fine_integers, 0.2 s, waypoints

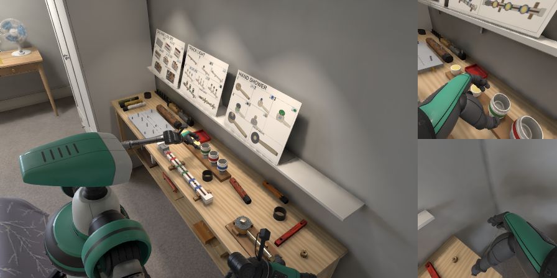R 499 -501 270, 72 25 -64, 34 -94 1, 96, tips 15 -12 123, 21 106 124, 4 106 125, -13 107 122, -28 104 102. L 681 384 129, 65 -36 -67, -49 -87 0, 69, tips 15 -5 124, 24 -89 126, 6 -89 125, -10 -40 66, -22 -39 60. Base. Camera 9 -760 1096, 45 68 -58, 84 -54 1
49876,-50110,26960,-26871,-4699,-12573,9600,1502,-1208,12305,2110,10570,12422,397,10639,12530,-1253,10678,12159,-2813,10444,10218,68057,38392,12861,26085,-6783,11615,6888,1525,-504,12426,2370,-8877,12583,630,-8907,12516,-988,-3999,6577,-2162,-3905,5961,0,0,0

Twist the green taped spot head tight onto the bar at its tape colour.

49929,-50108,26894,-26865,-4696,-12564,9600,1492,-1200,12307,2112,10562,12425,393,10631,12533,-1256,10666,12164,-2814,10435,10224,69754,37415,11335,26091,-6780,11635,6880,1520,-528,12427,2375,-8890,12583,633,-8940,12536,-993,-3996,6566,-2141,-3906,5965,-2,2,1
